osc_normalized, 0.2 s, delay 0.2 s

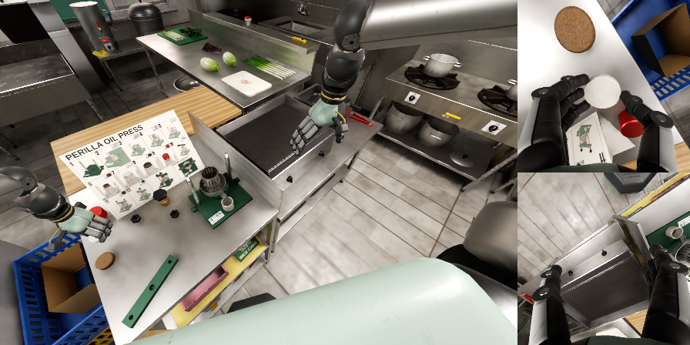R 514 -300 333, 0 0 -100, 0 100 0, 126, tips 0 -75 145, 23 74 147, 0 74 147, -23 74 147. L 520 497 58, -1 1 -100, 24 97 1, 52, tips 0 33 144, 23 -30 146, 0 -36 147, -23 -28 146. Base. Camera 130 -17 727, 61 -15 -78, -24 -97 0

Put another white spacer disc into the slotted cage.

[0.000, 0.000, 0.000, 0.000, 0.000, 0.000, -1.00, 0.000, 0.000, 0.000, 0.000, 0.000, 0.000, 0.000, 0.000, 0.000, 0.000, 0.000, 0.000, 0.061, -0.259, 0.223, -0.001, -0.003, -0.139, 0.42, 0.000, 0.000, 0.000, 0.000, 0.000, 0.000, 0.000, 0.000, 0.000, 0.000, 0.000, 0.000, 0.000, 0.000, 0.000]
